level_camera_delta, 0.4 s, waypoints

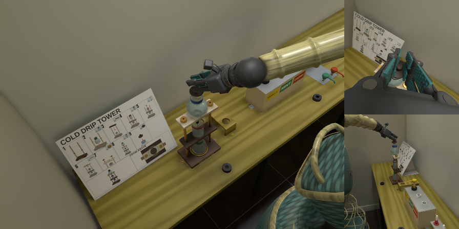R 13 680 688, -67 58 47, 57 0 82, 16. Camera 1885, -8 77 63, 99 10 0

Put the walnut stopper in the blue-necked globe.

R500502500500500500493
